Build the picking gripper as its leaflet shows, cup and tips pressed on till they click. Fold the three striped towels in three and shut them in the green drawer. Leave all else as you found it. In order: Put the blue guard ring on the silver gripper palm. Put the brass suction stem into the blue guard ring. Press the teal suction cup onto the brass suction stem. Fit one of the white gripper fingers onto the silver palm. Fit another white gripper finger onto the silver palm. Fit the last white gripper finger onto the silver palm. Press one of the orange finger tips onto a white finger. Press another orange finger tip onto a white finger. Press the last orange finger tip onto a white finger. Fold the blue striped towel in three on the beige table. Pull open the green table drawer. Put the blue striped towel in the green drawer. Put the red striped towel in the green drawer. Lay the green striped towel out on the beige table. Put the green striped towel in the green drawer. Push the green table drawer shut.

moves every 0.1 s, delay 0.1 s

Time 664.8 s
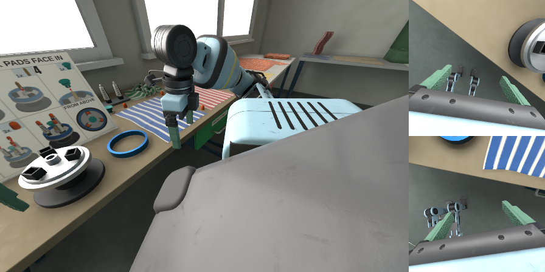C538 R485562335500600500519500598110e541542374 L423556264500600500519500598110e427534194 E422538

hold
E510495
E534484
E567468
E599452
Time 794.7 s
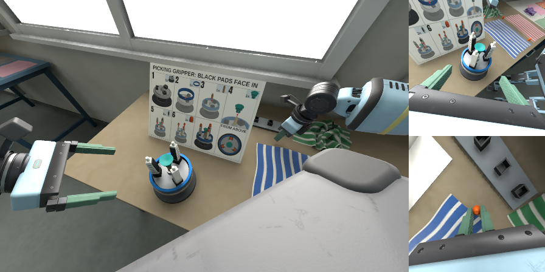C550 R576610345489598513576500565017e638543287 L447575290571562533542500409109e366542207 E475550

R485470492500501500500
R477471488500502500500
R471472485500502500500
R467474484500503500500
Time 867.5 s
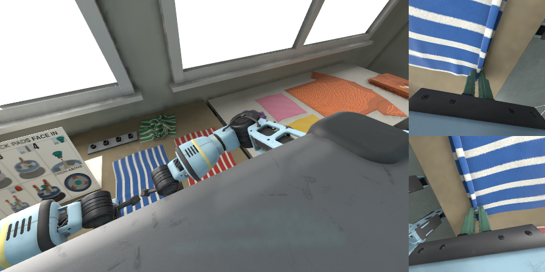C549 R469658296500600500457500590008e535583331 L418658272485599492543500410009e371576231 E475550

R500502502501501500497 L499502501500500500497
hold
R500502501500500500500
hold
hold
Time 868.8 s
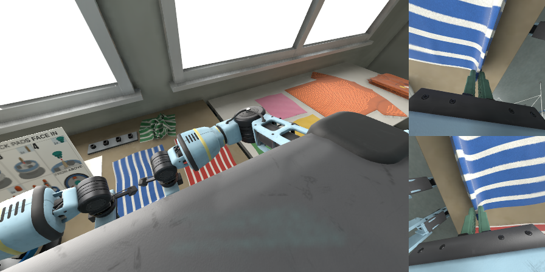C550 R468650299501599489457510590008e537579333 L416650275487598483544490411008e370573234 E475550

R495488513493499500500 L494488514493498499500
R494489514493500499500 L493489515493498499500
R494491516493500499500 L493492515494499499500
R493494517493499500500 L493494516494499499500
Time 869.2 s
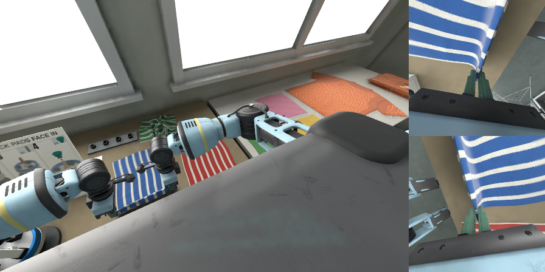C550 R465645305501598478457520588008e538577335 L414644281489595472546480414008e372570239 E475550

R493496517493499500500 L492496517494499499500
R493497517494500500500 L492497518494499499500
R493499518494500500500e493497499 L492500518494498499500
R493502517493499499500 L492502517494498499500
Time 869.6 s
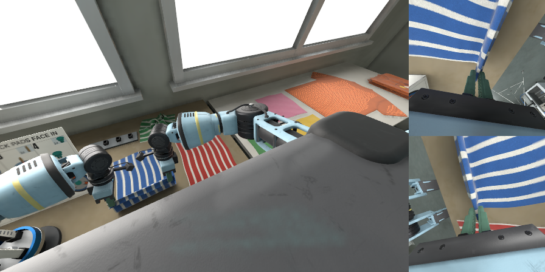C550 R462643313502595468456529585008e537576335 L410643289492593463547471417008e375569246 E475550

R493504517493499499500 L493504516493499499500
R494507516493499500500 L493506516493499499500
R494508516492499500500 L493508515493498499500
R495510515492498499500 L493510514493498499500
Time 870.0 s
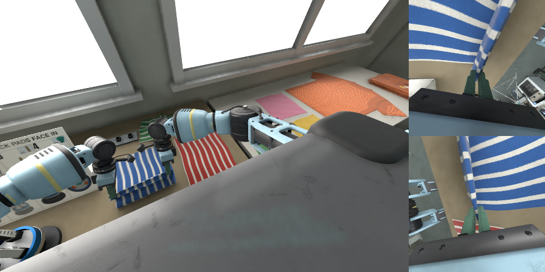C550 R458645320503590457455539580008e532577333 L407645296495588454549461422008e381571254 E475550

R495513513492498500500 L494513513493498499500
R496514511492499500500 L495514511492498499500
R498514508493499499500 L497514507493498499500
R499512506494499499500 L498512505494498500500
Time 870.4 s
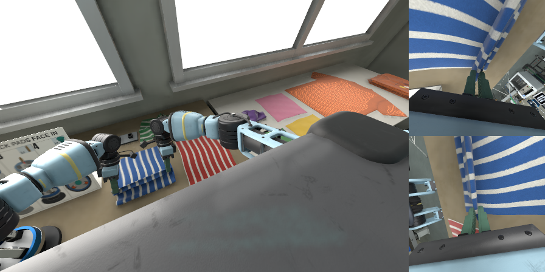C550 R456650326505584446453550573008e523580327 L405650301500582443550451429008e390575262 E475550

R499509504496499500500 L498509503496499500500
R500506502497499500500 L499506502497500500500
L499503501
hold
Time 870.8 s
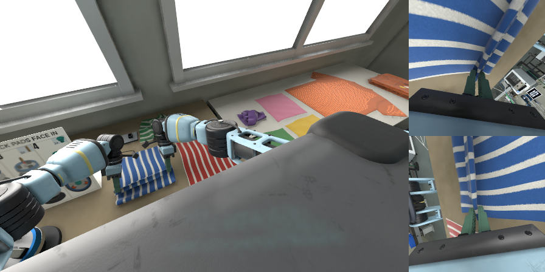C550 R456654327506580440452555569008e513581321 L405654303501579438551446433008e398578267 E475550

hold
hold
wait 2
R500499501500500500512 L499499500500500500512
R500498501500500500526 L499498500500500500526
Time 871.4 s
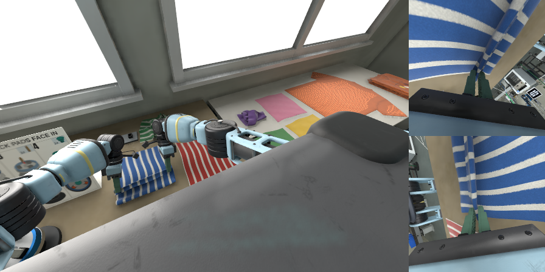C550 R456654327506580441452554569008e513581320 L404654303501579438551447432008e398578267 E475550

R500497500 L500498500
R500497499500500500514 L501497500500500500512
R500497500 L500497500
R500498500 L500498500
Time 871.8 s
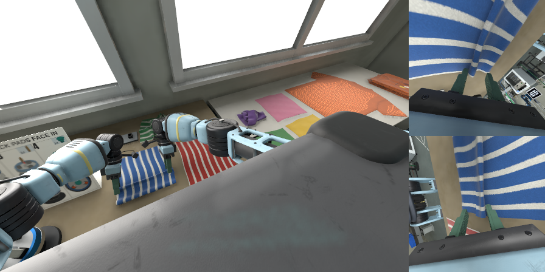C550 R456653327506580441452554569040e514581321 L404653303501579438551447432040e397578267 E475550

L501499500
hold
hold
hold
R499500501502500501500 L500500500502501501503
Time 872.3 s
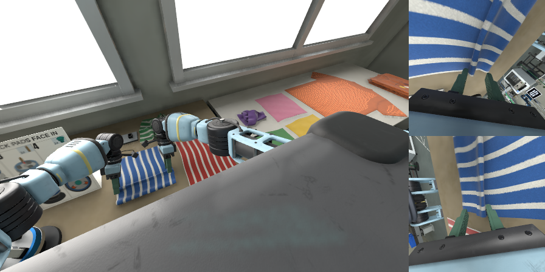C550 R456652327506580441452554569040e514581322 L404652303501579438551447432040e397577267 E475550

R499500502505501502505 L500500501505502502506e490493496
R499499502508502504500 L499499502508502504500
R498499503510503505507 L500499503510503504504
R497499503511503505500 L500499503511504505500
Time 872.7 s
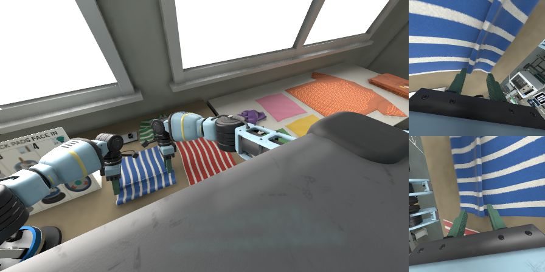C550 R455652328501586448452546575050e520581325 L404652303495584446551455426050e393575265 E475550

R497500503511503505504e521495512 L500499503511504505504
R498499503511503505500 L500499504511504505500
R498499503511503505500 L500500504511504505500
R498501502511503506500 L500501503511504505500
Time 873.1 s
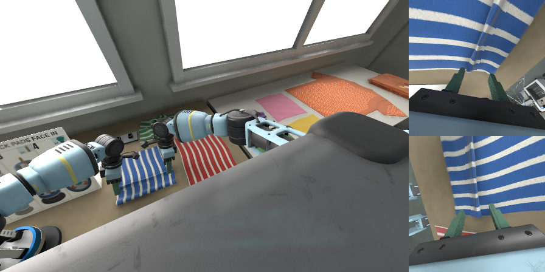C550 R454652329492593464453528583054e530579331 L404651305485591461549473417054e387572261 E475550

R498503501511503506503 L500502502511504504504
R499503501511503505500 L500503501511503504500
R499504501511503505500 L500504501511503505500
R499504501511503505500 L500504501511504505500
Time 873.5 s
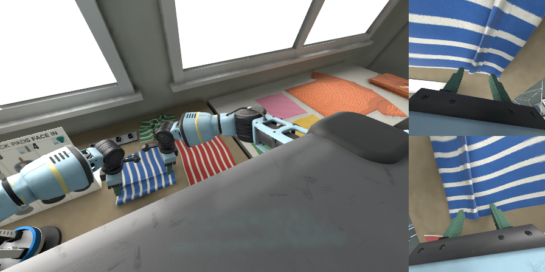C549 R454653329483597481455509589057e537579334 L404653306477595478546491411058e383571256 E475550

R499504501511503505503 L500504501511504505500
R498503502510503505500 L499504503510504505500
R498503504509503504500 L498504505508503504503
R497502508506502503500 L497503508506502502500
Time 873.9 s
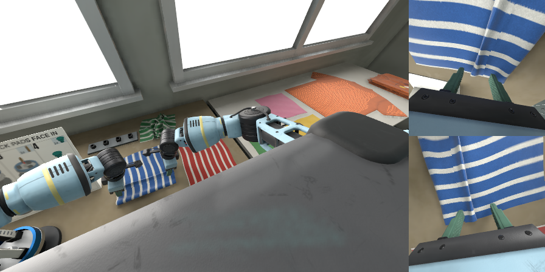C549 R453655330474597497459492591060e541579334 L404654307468595495540508409060e380572253 E475550

R495502511503501502500e497497500 L496502510503501501500
R494501512 L494500511501500501500
R495500512 L494500512
R495501511 L495500512
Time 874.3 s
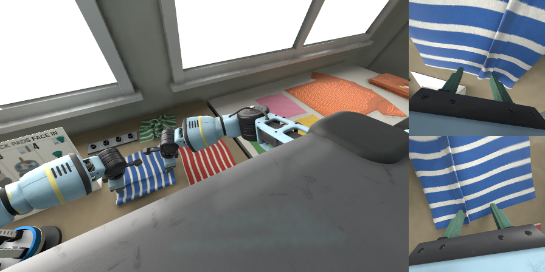C550 R451655335472596502461487591060e540579334 L402655311466594499539513409061e381572253 E475550

R495500511 L496500512
R495499511 L495500512e503496507
R494499512 L494500511
R494500512 L495500511
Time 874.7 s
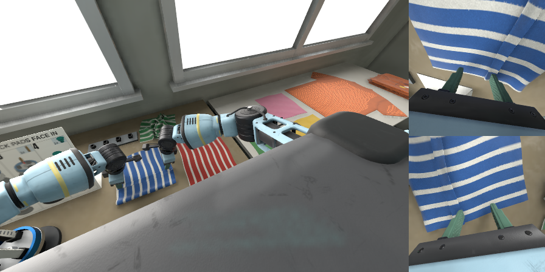C549 R449655340472596502461487591060e537578334 L399655316466594499539513409061e383571256 E475550

R495500511501500500500 L495499512
R497500508 L496500509
R497500505 L497500506
R498500503
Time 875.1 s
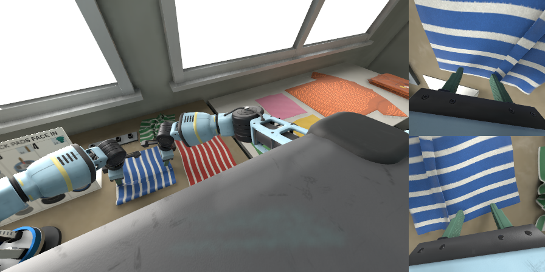C550 R447655344472596503461486591060e535578333 L398655321467594499539513409061e385571258 E475550

R500500501
hold
hold
R500498499
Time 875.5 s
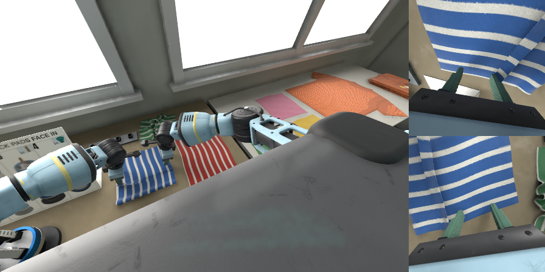C550 R446655344472596503461486591060e534578333 L397655321466594499539513409061e385571259 E475550

R501496497
R502493495
R503491492
R504493488
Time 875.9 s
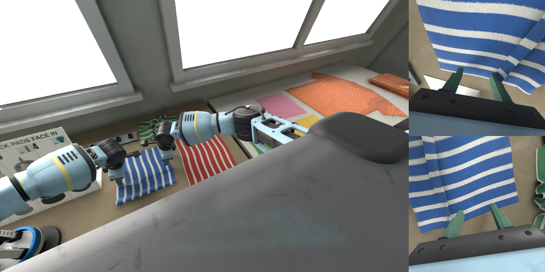C550 R447653343472596503461486591060e535577334 L397655321466594499539513409061e385571259 E475550

R506497485
R507499483
R507499482e506498502
R507501483
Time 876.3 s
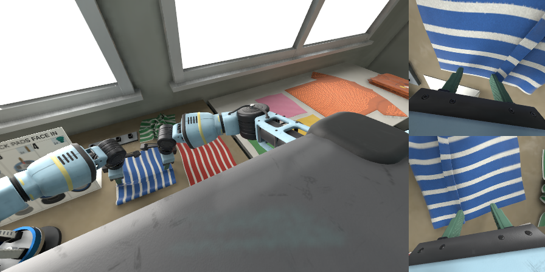C550 R450651336472596503461486591060e539577335 L397655321466594499539513409061e385571259 E475550

R506503486
R505509489
R503511493
R502510495
